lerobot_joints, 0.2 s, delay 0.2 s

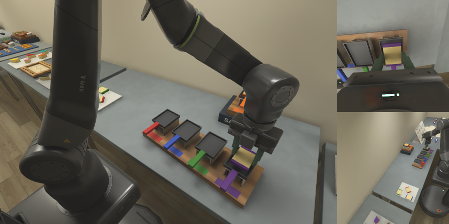R joints 41 36 89 0 55 -35, 380 -367 105, 0 0 -100, -11 -99 1, 49. Torso joints 500. Base. Camera 26 -385 512, 60 50 -62, 60 -80 -5
{"j1.pos": 41.0, "j2.pos": 36.3, "j3.pos": 88.7, "j4.pos": -0.4, "j5.pos": 54.9, "j6.pos": -34.6, "grip.pos": 44, "t1.pos": 499.9, "forward.pos": 0.0, "left.pos": 0.0, "turn_left.pos": 0.0}

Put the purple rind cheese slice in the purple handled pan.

{"j1.pos": 40.7, "j2.pos": 36.1, "j3.pos": 89.1, "j4.pos": -0.5, "j5.pos": 54.7, "j6.pos": -34.3, "grip.pos": 42, "t1.pos": 499.9, "forward.pos": 0.1, "left.pos": 0.0, "turn_left.pos": 0.0}
